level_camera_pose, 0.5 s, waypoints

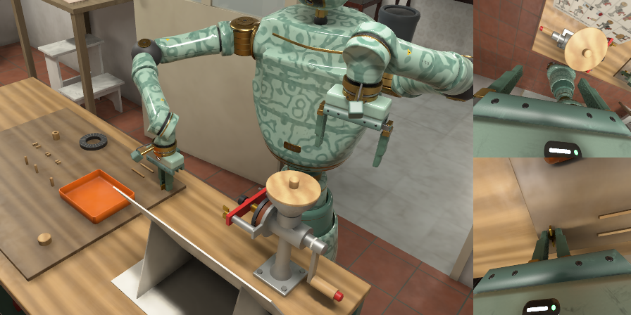R -169 854 1070, 0 100 -1, -75 0 66, 15. L 242 500 757, 0 100 0, -85 0 52, 110. Base. Camera 879, 3 57 82, 100 -4 0
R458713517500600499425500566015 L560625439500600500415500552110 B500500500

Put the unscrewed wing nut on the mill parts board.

R458713517500600500425500566058
